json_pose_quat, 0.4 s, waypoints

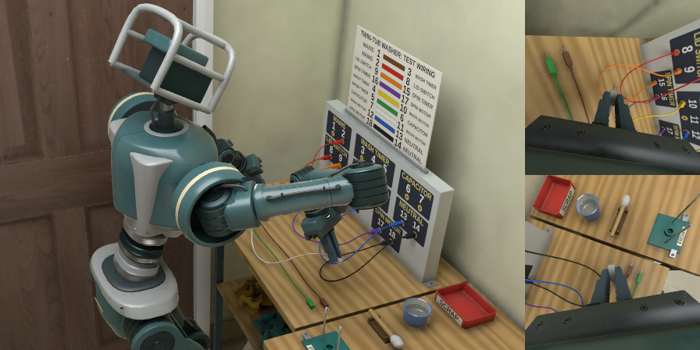R 386 -216 133, 22 -44 -87, -89 -46 1, 11. L 417 227 101, 68 13 -72, 66 -54 53, 11. Base. Camera -505 -1315 1149, 45 74 -49, 87 -49 5
{"right": {"position": [0.386, -0.216, 0.133], "rotation": [0.134, 0.827, -0.501, 0.216], "gripper": 0.011}, "left": {"position": [0.417, 0.227, 0.101], "rotation": [0.124, 0.803, 0.465, 0.352], "gripper": 0.011}, "base": [0.000, 0.000, 0.000]}

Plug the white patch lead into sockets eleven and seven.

{"right": {"position": [0.470, -0.214, 0.183], "rotation": [0.081, 0.916, -0.308, 0.243], "gripper": 0.000}, "left": {"position": [0.481, 0.146, 0.121], "rotation": [0.246, 0.853, 0.325, 0.326], "gripper": 0.000}}
